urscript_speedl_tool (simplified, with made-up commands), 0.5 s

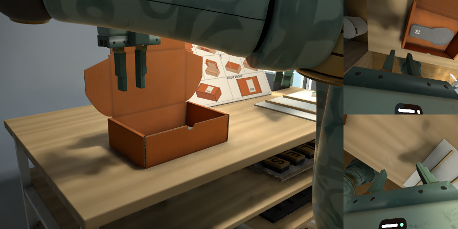R 325 198 949, -14 99 -5, 6 6 100, 77. L -79 138 631, 0 100 0, 79 0 62, 30. Base. Camera 322, 0 31 95, 100 0 0

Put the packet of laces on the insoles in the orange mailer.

right: speedl(in_tool([-0.199, 0.193, -0.019, -0.07, -0.07, 0.48]), a=5)
right: rq_move(77)
left: speedl(in_tool([0.000, 0.000, 0.000, 0.00, 0.00, 0.00]), a=5)
left: rq_move(185)
set_base([0.000, 0.000, 0.000])
